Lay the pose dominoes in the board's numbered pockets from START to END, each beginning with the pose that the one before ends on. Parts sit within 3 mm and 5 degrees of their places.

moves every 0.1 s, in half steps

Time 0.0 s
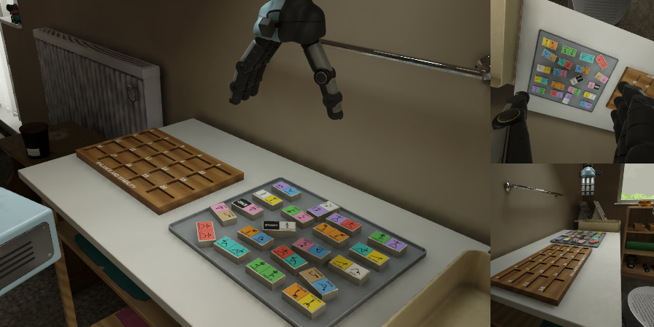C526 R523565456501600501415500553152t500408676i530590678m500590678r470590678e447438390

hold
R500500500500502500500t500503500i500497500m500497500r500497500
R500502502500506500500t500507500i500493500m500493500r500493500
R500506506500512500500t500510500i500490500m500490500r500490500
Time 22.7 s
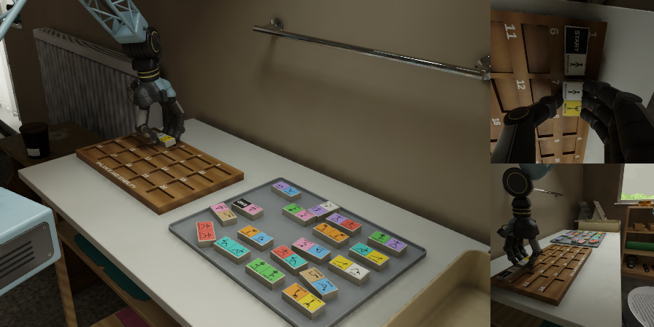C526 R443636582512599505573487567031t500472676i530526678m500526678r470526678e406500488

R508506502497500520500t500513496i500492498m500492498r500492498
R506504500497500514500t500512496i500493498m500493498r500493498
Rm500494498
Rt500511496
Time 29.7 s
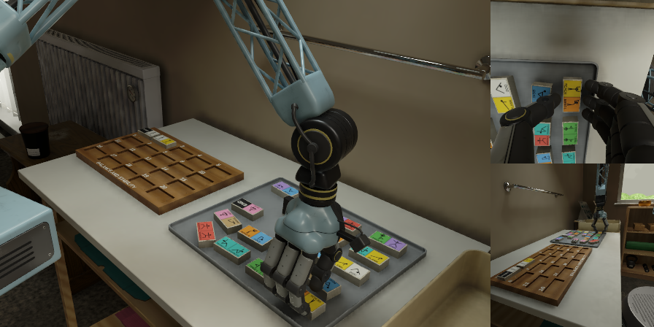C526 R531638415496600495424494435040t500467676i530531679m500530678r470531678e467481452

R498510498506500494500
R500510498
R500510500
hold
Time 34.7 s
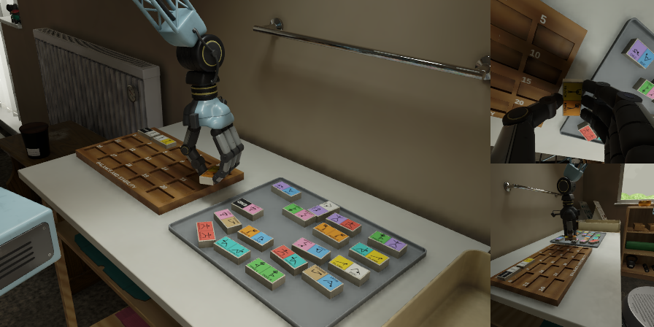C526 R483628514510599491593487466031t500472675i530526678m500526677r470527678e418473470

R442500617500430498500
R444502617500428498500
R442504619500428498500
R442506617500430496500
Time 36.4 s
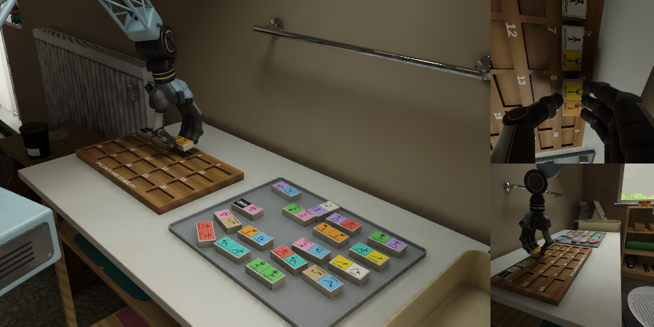C526 R458632566518598507572482567031t500472675i530526678m500526677r470527678e412488481

R500508500
R500512500
R500512500
R500512500
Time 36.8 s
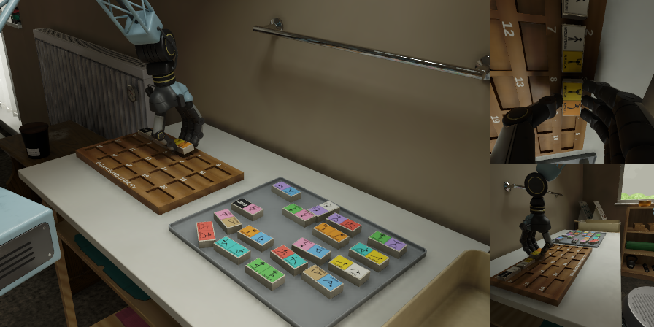C526 R458635566518598507572482567031t500472675i530526678m500526677r470527678e412489482

R500512500
R498508500
R494504500
R494502500500500504500m500491497r500490497
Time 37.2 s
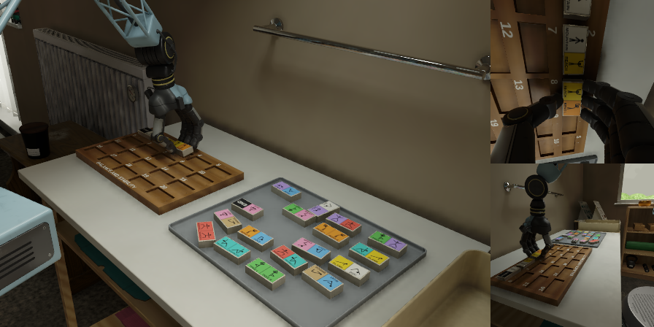C526 R457636566517598507572483567031t500472675i530526678m500526677r470527678e412490483

R500504502497500514500
R506506502495500520500
R508506502495500520500
R506504500497500514500
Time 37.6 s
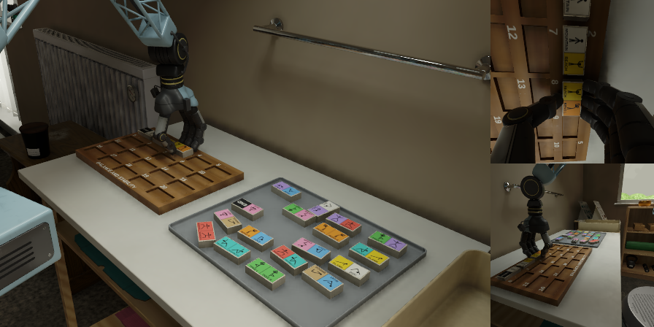C526 R458637567505600504574494567031t500472675i530526678m500526677r470526678e421492482

R504502500500500508500
hold
R500500500
hold
Rt500509498i500495499m500495499r500495499
R500498500t500501500i500499500m500499500r500499500
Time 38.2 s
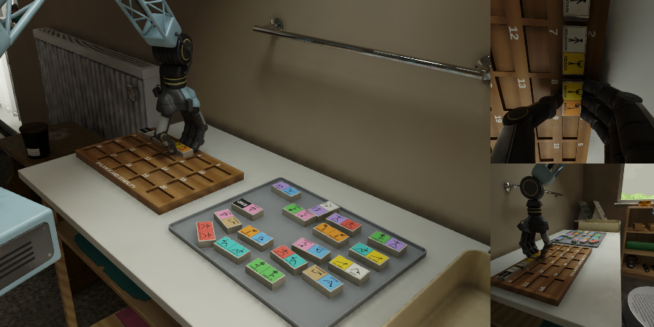C526 R458637567503600504574495567031t500472675i530526678m500526677r470527678e424493482

Rt500499500i500501500m500501500r500501500
hold
Rt500500499i500501500m500501500r500501500
Rt500499500i500501500m500501500r500501500
Ri500502500m500502500r500502500
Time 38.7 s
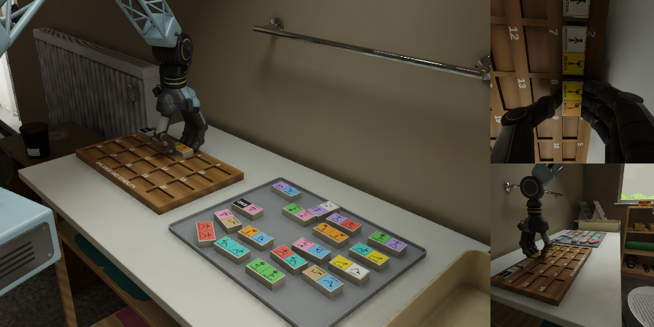C526 R458637567503600504574495567035t500470675i530528678m500528678r470528678e424493482

Rt500499500
R500494500i500502500m500501500
R500484500t500498500m500501500
R504476496
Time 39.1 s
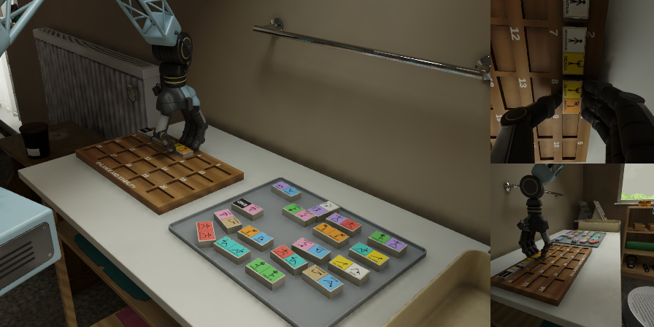C526 R458636567503600504574495567037t500469675i530530678m500529678r470530678e424492482

R508474490i500501500
R525476473r500501500
R544480450
R566484429
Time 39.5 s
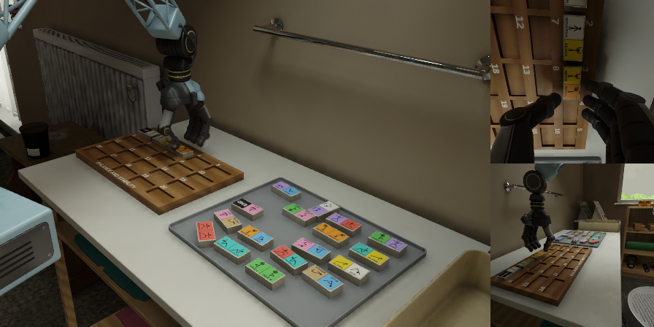C526 R464631561503600504574495567039t500468675i530530678m500530678r470530678e427486477

R580490414
R587494406498502500500
R587498402
R587498404
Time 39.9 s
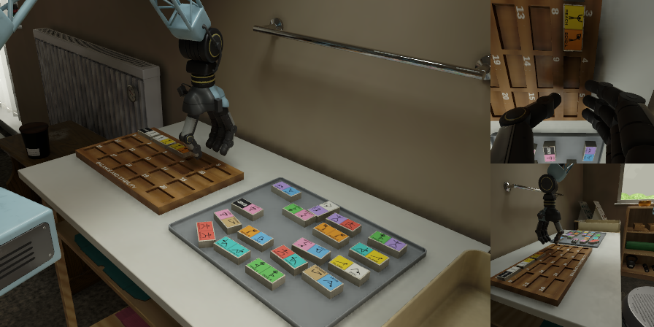C526 R482629541504600503575495566039t500468675i530531678m500530678r470531678e437479468

R587500404
R589500404
R587500404
R589498404
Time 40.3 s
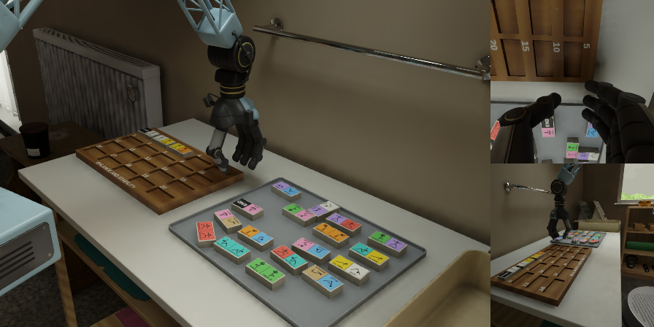C526 R501629521504600503575495566039t500468675i530531678m500530678r470531678e450474458

R589500404
R589500404
R587498404500502500500
R587500404
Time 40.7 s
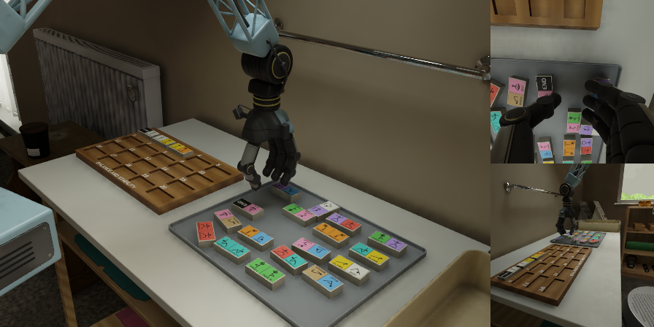C526 R520629500504600503575495566039t500468675i530531678m500530678r470531678e462472447

R587506404
R589512406
R589516404498502500500
R580516412
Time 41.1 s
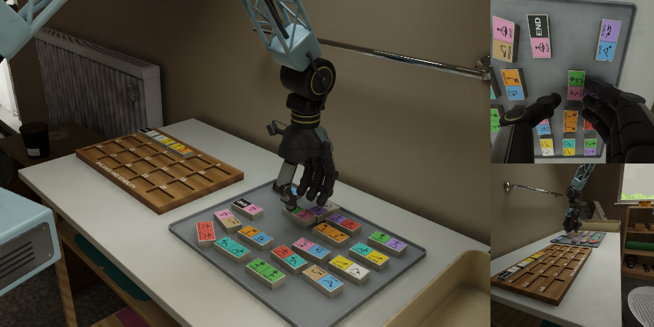C526 R539631479503600503575496566039t500468675i530531678m500530678r470531678e475473436

R568518425
R551516444
R534514464
R517508483
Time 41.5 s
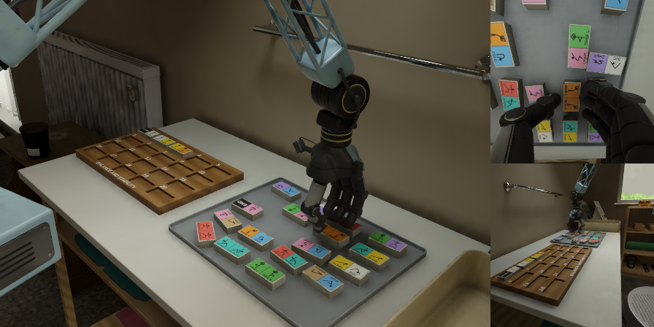C526 R550635466503600502576496565039t500468675i530531678m500530678r470531678e483476430

R506504494
hold
R500500498
hold
hold
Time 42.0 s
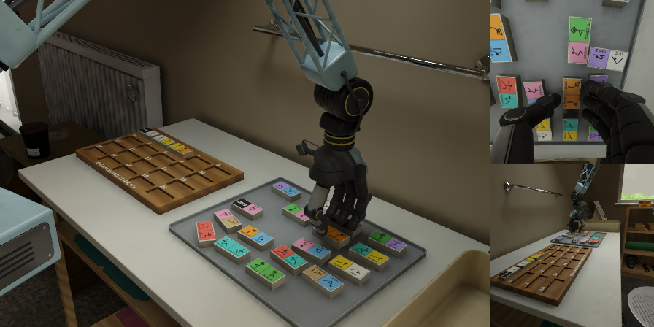C526 R551636465504600502576496565039t500468675i530531678m500530678r470531678e484477429

hold
R498500500
R496502496
R494502494500502500500
R496504496
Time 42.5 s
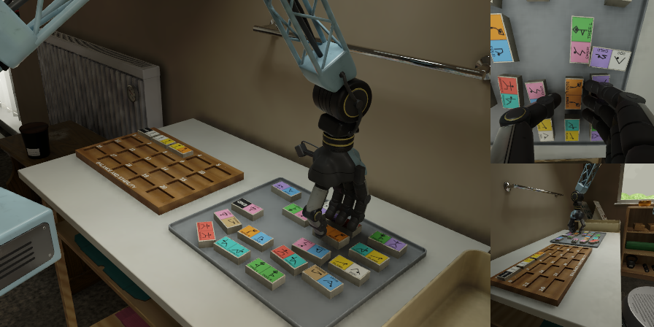C526 R550636464504600502576496565039t500468675i530531678m500530678r470531678e484477429

R498506498
R500510500
R500510500
R500510500
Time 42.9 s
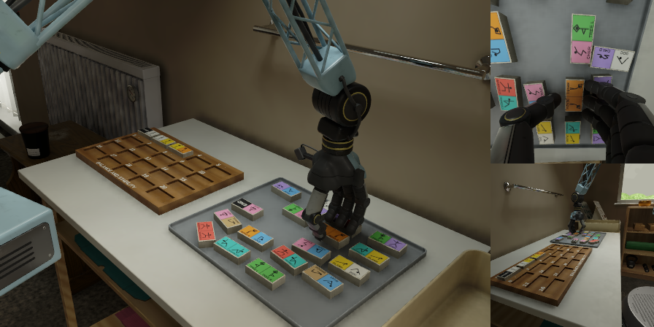C526 R550638464504600502576496565039t500468675i530531678m500530678r470531678e484478430

R500510500
R502510502
R504510504
R504508504
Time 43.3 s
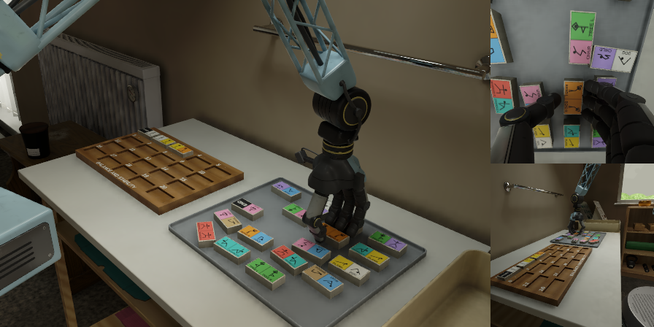C526 R551640465504600502576496565039t500468675i530530678m500530678r470531678e485479430

R504506502
hold
R500502500
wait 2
Rt500502500i500497500m500498500r500497500
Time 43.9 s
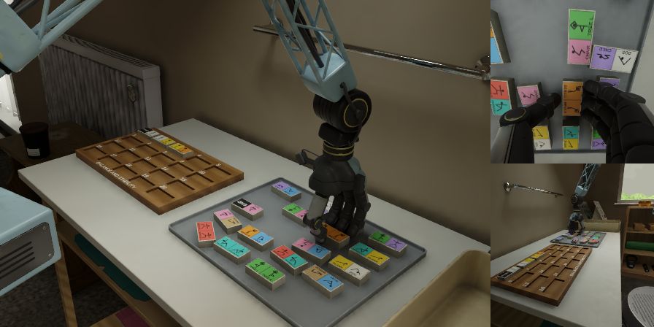C526 R551641465504600502576496565039t500468675i530530678m500530678r470531678e486480431

Rt500504500i500495500m500496500r500495500
Ri500495500
Rt500504500m500496500r500496500
R500500500t500504499i500498499m500499500r500498499
Rt500511496i500495498m500496498r500495498
Rt500518494i500491497m500492498r500491497
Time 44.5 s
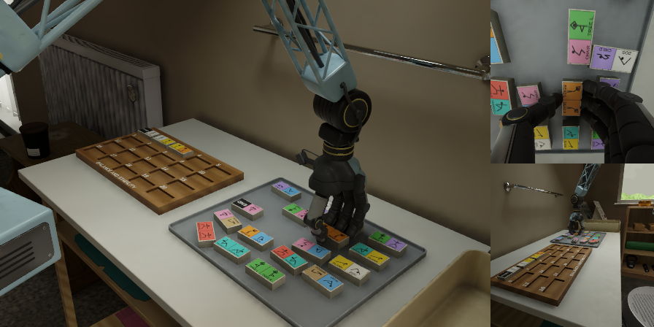C526 R551641465504600502576496565033t500471675i530526678m500527678r470527678e486480431

Rm500492498
R500492500t500517495i500490498m500491498r500490498
R500474500t500517494i500490497
R498460502
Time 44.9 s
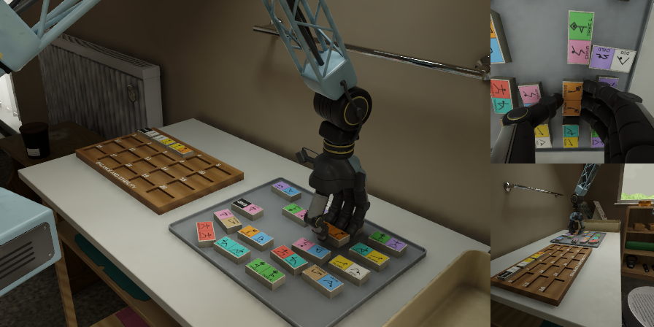C526 R551639465503600502576496565031t500472675i530526678m500526678r470526678e485479430

R494456508r500490497
R481462521500500498500
R460470542
R439476563500498498500
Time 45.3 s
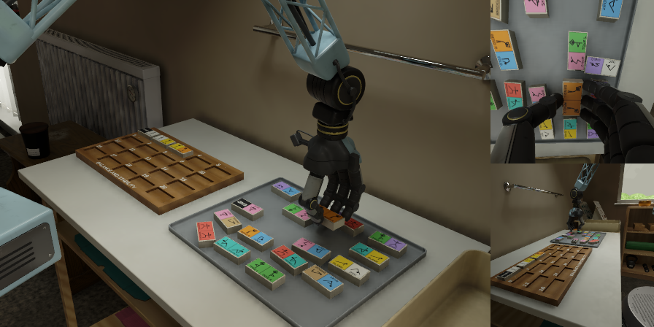C526 R547631470505600503576495565031t500472675i530526678m500526678r470526678e479473431

R426484578500498496500
R420490586500498496500
R415496590500500496500
R415500590502500496500
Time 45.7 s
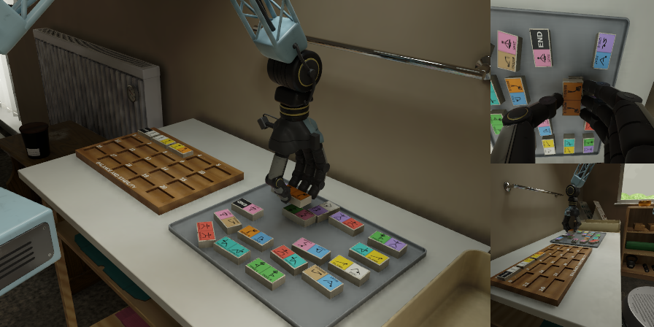C526 R530628488507600503575492565031t500472675i530526678m500526678r470526678e466470442

R415500590502498494500
R417500590
R415500590500498496500
R417500590502498494500
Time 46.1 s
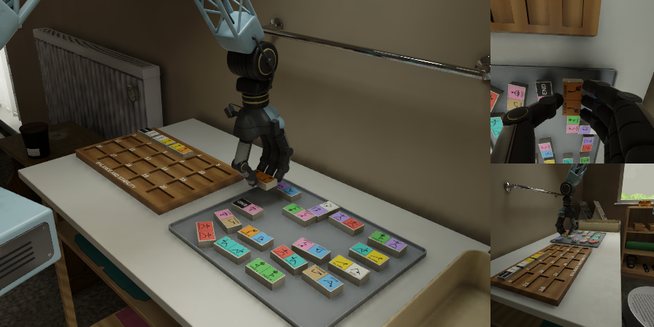C526 R512628508511599504574489566031t500472675i530526678m500526678r470526678e452470453

R418500588
R416502588502498496500
R415504590502498494500
R415504590
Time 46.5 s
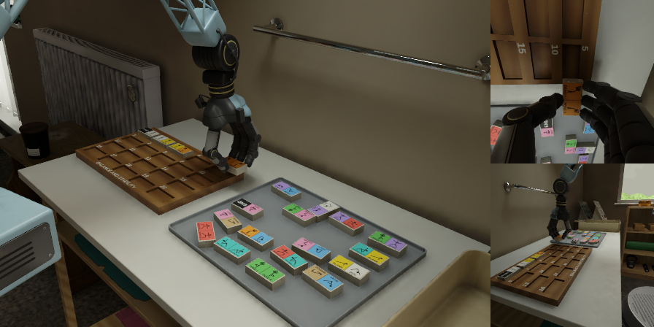C526 R494629527514599506573485567031t500472675i530526678m500526678r470526678e438473463

R415506590502500496500
R424510584502500494500
R432510575
R445508557502498496500
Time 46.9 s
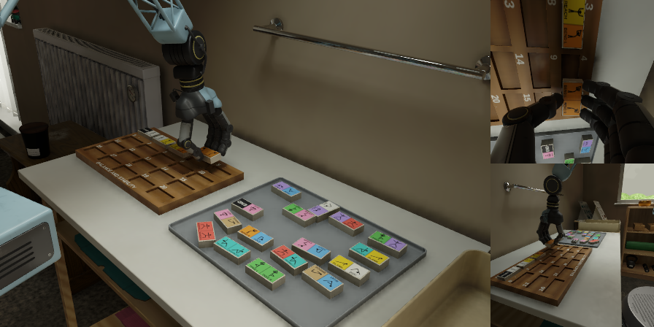C526 R477631545517598507573483567031t500472675i530526678m500526678r470526678e424479473

R468506534
R481504519
R492504508
hold
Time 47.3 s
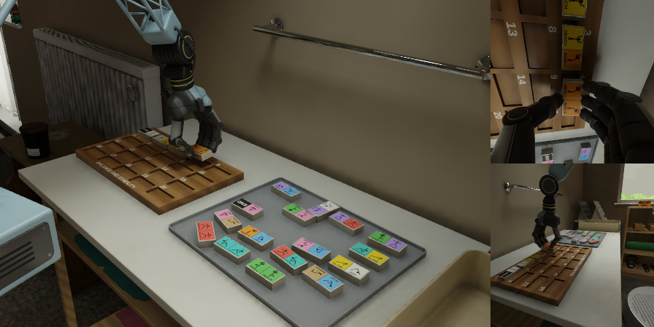C526 R472632551518598507572481567031t500472675i530526678m500526678r470526678e420481475

hold
hold
R500502500
R500506500
R500510500
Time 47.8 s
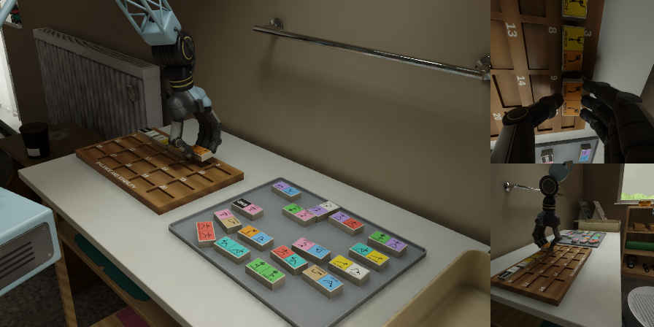C526 R472632551518598508572481567031t500472675i530526678m500526678r470526678e420481476

R502510500
R502510500
R500510500
R500512500
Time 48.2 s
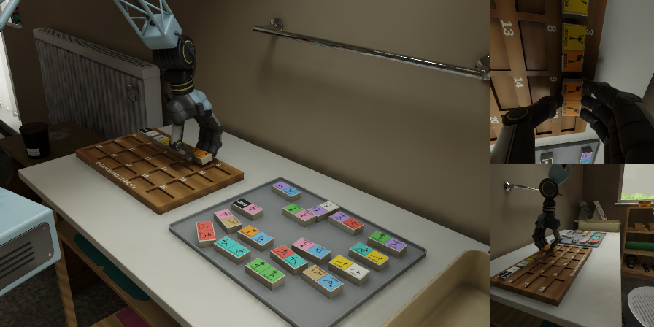C526 R472635551518598508572481567031t500472675i530526678m500526678r470526678e420483477

R496508502
R494504502
R496502502498500508500
R502504500495500516500
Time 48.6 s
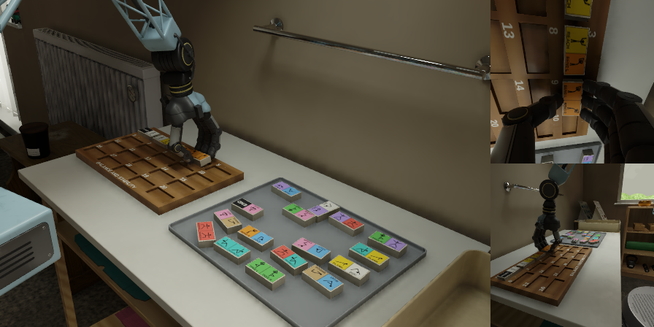C526 R471636551518598507572482567031t500472675i530526678m500526678r470526678e421484477

R508506502495500520500
R506504502495500518500
R504502500497500512500
R502500500500500506500
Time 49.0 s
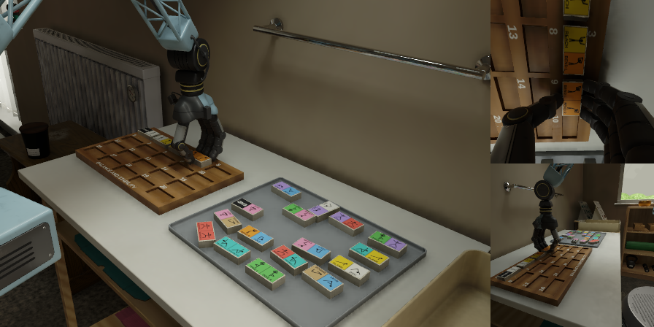C526 R473637551505600504574494568031t500472675i530526678m500526678r470526678e431486476

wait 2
Rt500514496i500492498m500492498r500491498
Rt500506498i500497499m500497499r500496499
Rt500499500i500501500m500501500r500501500
R500498500
Ri500501500m500501500r500501500
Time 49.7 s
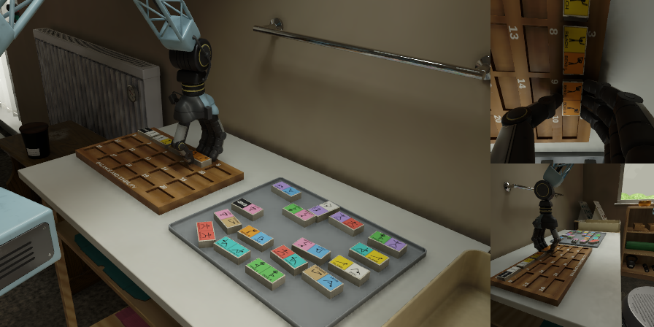C526 R473637551504600504574494567034t500470675i530527678m500527678r470527678e432486476

Rt500499500i500501500m500501500r500501500
Ri500502500m500502500r500502500
Rt500498500
Ri500502500r500502500
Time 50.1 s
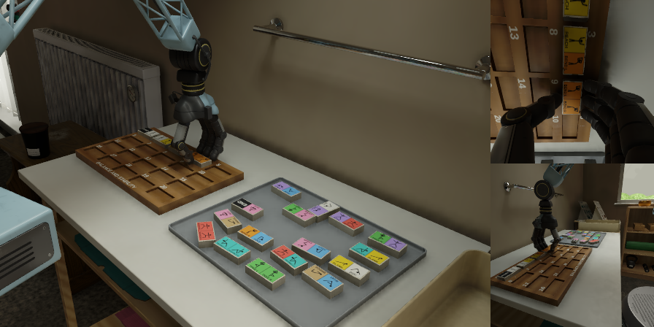C526 R473637551504600504574494567036t500469675i530529678m500529678r470529678e432486476

R500492500m500501500
R500480498m500501500
R502474492i500501500
R507474484t500499501
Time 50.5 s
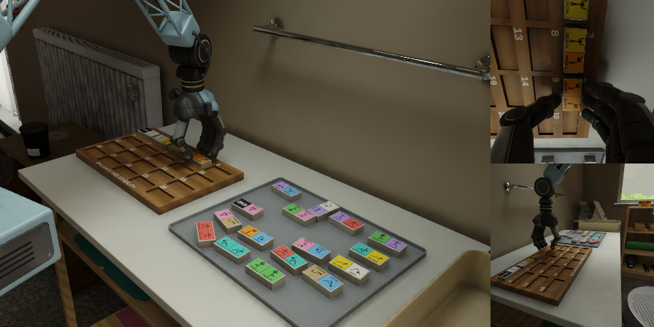C526 R473634551504600504574494567039t500468675i530530678m500530678r470530678e432484474

R518480459
R531482429
R543486402500498500500
R550490386
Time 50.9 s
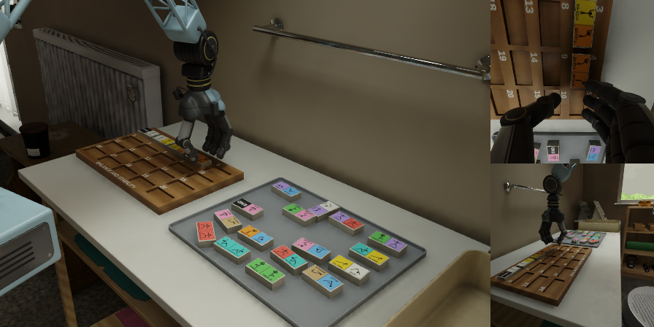C526 R479630537505600504573494568040t500467676i530531678m500530678r470530678e436476467

R552496378498498502500
R552498376498498502500
R552500378498498500500
R552498378498498500500
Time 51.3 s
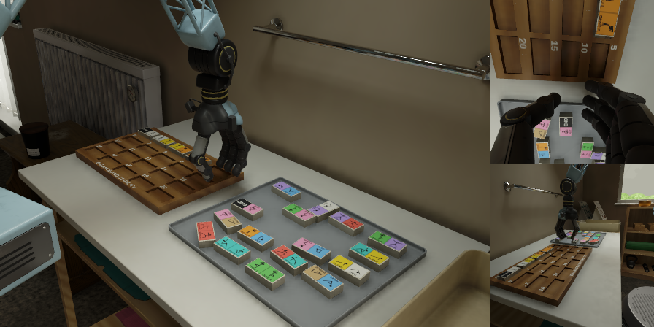C526 R488629514504600504572494569040t500467676i530531678m500530678r470530678e445467454

R552502376
R552506376498498502500
R552512378
R552516380498498500500
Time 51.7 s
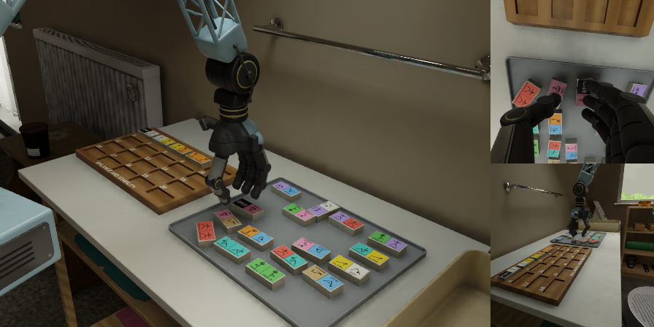C526 R501631484504600503571495570040t500467676i530531678m500530678r470530678e456462441

R545520392
R538518412
R527514437
R516512461
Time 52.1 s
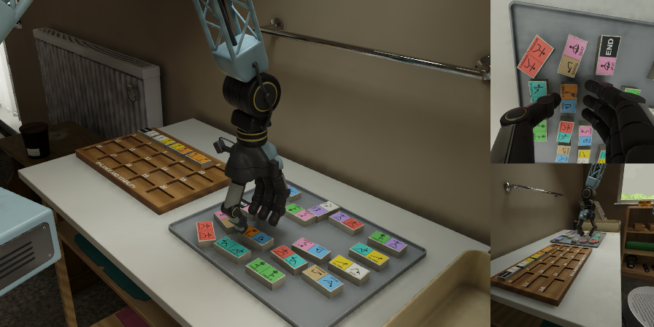C526 R509634465504600503571495571040t500467676i530531678m500530678r470530678e465462431

R507508482
R502504494
hold
hold
R500500500
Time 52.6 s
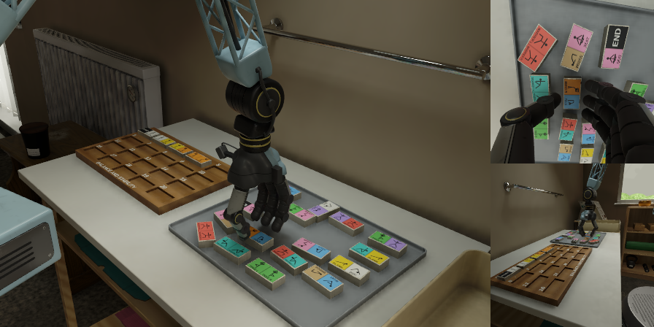C526 R510636462504600502571496571040t500467676i530531678m500530678r470530678e466462431

hold
hold
R500508500500498500500
R502516500
R502522498
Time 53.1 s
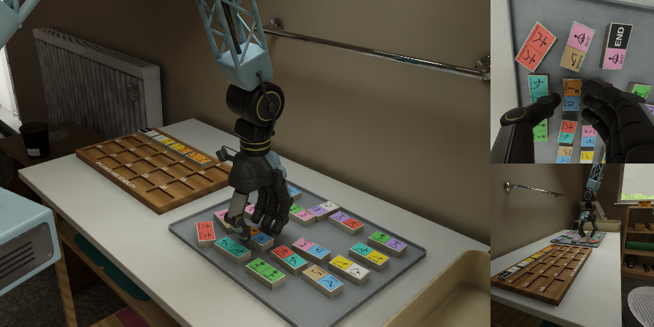C526 R511638462504600502570496571040t500467676i530531678m500530678r470530678e468464431

R500522500
R500516500
R500508500
R500502500
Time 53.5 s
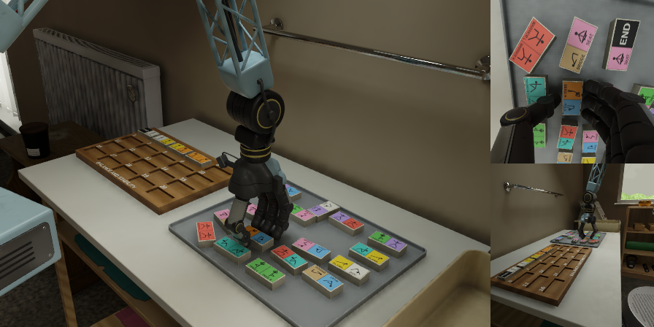C526 R511641462504600502570496571040t500467676i530531678m500530678r470530678e470466433

hold
hold
R500500500t500504500i500497500m500498500r500497500
Rt500506500i500495500m500495500r500494500
Ri500495500
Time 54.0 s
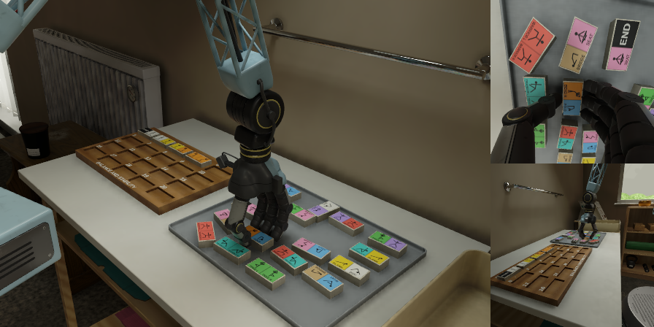C526 R511641462504600502570496571034t500470676i530528678m500528678r470527678e470466433

Rt500502499i500499500m500499500r500499500
Rt500509497i500496499m500497499r500496499
Rt500515495i500493498m500494498r500493498
R500494500t500516495m500493498r500492497
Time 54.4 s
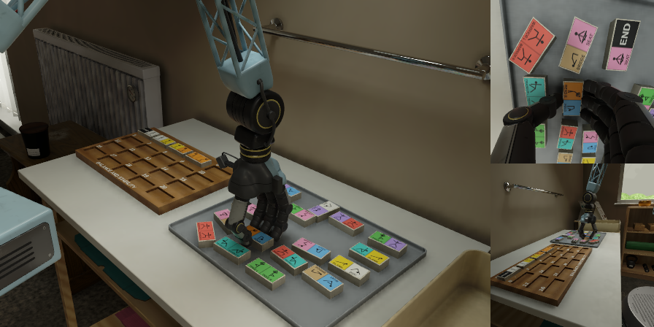C526 R511641462504600502570496571031t500472676i530527678m500527678r470527678e470466433

R500476500i500491497m500492498r500491497
R500460502
R496456508
R491462526i500492498m500493498
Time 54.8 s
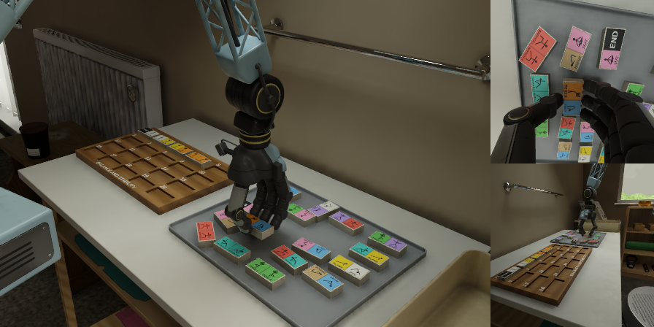C526 R510633463504600503570495571031t500473676i530527678m500527678r470526678e466462430

R481470555500502498500t500514496
R472476583502502494500
R465484604502502492500r500492498
R462490614502502494500
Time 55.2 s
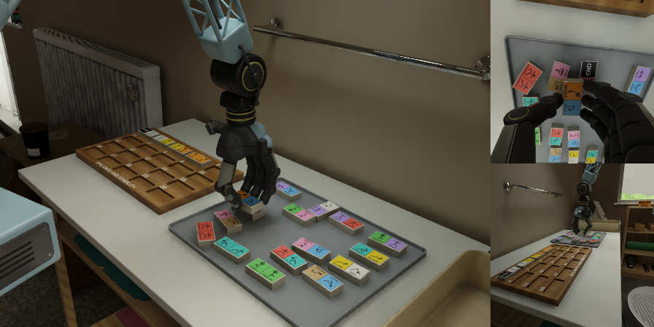C526 R504628482508600504571492570031t500472676i530527678m500527678r470526678e456460438

R460496618502502494500
R460500616502502492500
R460502616502502492500
R460506618502502492500t500513496i500493498
